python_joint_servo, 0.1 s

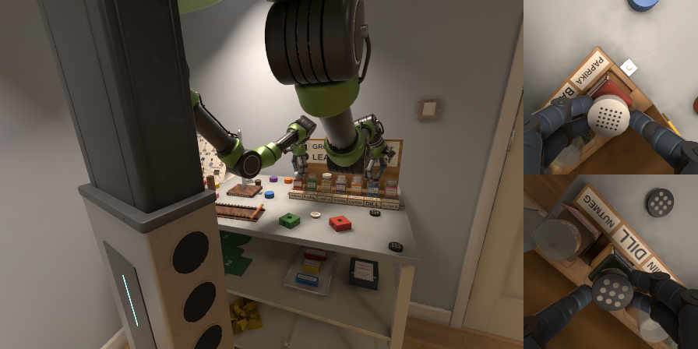R joints -9 44 58 -22 -69 -145, 769 -151 118, -1 0 -100, -91 41 1, 34, tips 0 -25 145, 12 25 147, -12 25 146. L joints -11 33 78 -36 -92 -121, 680 169 118, -1 0 -100, 56 83 0, 33, tips 0 25 145, 12 -25 146, -12 -25 147. Torso joints 629. Base. Camera -277 -403 478, 73 61 -31, 63 -78 -6
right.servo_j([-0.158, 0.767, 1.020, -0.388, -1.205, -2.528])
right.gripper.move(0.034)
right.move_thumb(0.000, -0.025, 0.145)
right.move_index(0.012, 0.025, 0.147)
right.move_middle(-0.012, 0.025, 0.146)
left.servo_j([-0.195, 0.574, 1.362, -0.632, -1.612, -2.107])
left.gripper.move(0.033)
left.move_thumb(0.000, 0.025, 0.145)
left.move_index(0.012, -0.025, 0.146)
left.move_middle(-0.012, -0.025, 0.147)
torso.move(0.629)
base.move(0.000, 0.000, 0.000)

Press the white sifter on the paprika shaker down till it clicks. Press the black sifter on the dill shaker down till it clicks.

right.servo_j([-0.157, 0.768, 1.029, -0.386, -1.213, -2.532])
right.gripper.move(0.019)
right.move_thumb(0.000, -0.019, 0.144)
right.move_index(0.012, 0.021, 0.146)
right.move_middle(-0.012, 0.022, 0.145)
left.servo_j([-0.194, 0.576, 1.370, -0.632, -1.619, -2.113])
left.gripper.move(0.018)
left.move_thumb(0.000, 0.020, 0.144)
left.move_index(0.012, -0.020, 0.145)
left.move_middle(-0.012, -0.020, 0.146)
